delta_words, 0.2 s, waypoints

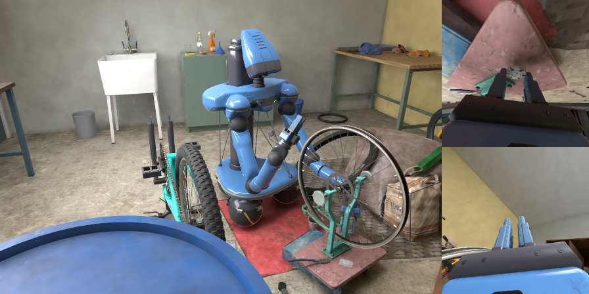R 362 473 1492, 53 -83 19, -58 -51 -63, 16. L 669 1115 1507, -13 88 -45, 96 0 -29, 38. Base. Camera 1270, -1 38 93, 100 2 0

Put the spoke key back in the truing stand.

R right 0 tipaway 0 L down 14 cw 1 tipright 1 close 13 B500500500
